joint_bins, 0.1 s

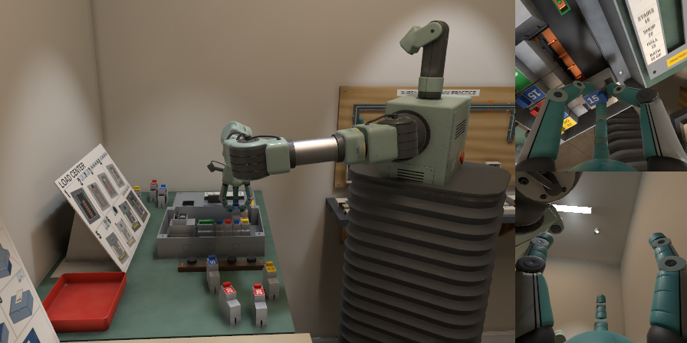R joints -19 21 -11 136 -151 -77 -24, 205 -203 345, -1 15 99, 90 -43 7, 142, tips 0 -82 147, 71 41 147, -71 41 147. L joints 82 48 -86 102 -125 96 -28, 522 233 95, 11 -12 -99, 60 -78 16, 22, tips 0 18 145, 17 -10 146, -17 -10 146. Torso joints 387. Base. Camera -259 1302 604, 52 -80 -29, -84 -55 1

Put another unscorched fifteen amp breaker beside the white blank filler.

128 128 128 128 128 128 128 255 128 128 128 128 128 128 128 128 128 128 128 128 128 128 128 128 36 128 131 129 133 126 130 124 126 130 128 128 128 128
